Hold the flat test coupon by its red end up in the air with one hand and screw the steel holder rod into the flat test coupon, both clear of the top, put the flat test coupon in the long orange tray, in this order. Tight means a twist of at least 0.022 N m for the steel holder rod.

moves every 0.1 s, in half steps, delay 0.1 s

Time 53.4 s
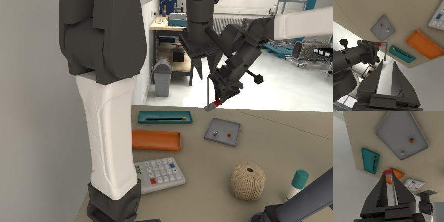C528 R547577415458590509553532421018 L529544387520583553408534481028

R496490502
hold
hold
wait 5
L502500504496482486508
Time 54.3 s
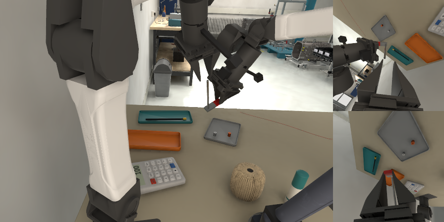C528 R547577415460591512555534423018 L528544386521582553410538477028

L504502508491466474500
L508504512485446460500
L512504514481436453500
L512510516478430447500
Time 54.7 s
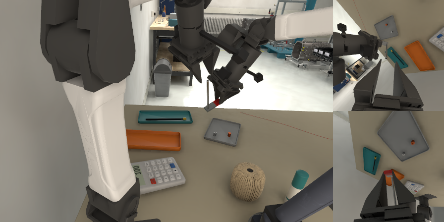C528 R547577415460591512555534423018 L529544388523582553427550454036

L513516520478426447500
L513524522479430451500
L513528522481436457500
L509526518483448466500
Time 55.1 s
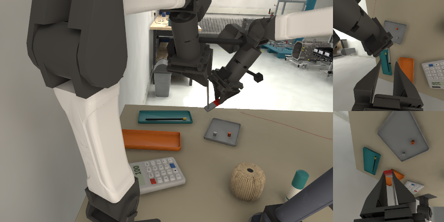C528 R547577415460591512555534424018 L532548391525581552474558423036

L502520514487462474500
L502510508
L502504502498492494500
L500500500
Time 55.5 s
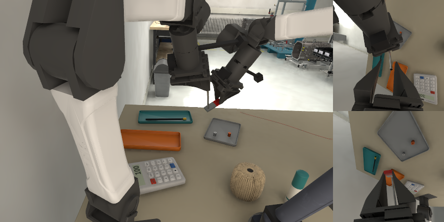C528 R547577415460591512555534423018 L533552394525582552499554416036

hold
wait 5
L500500496502500500492
L502500492504500502500
L502498490504502502500
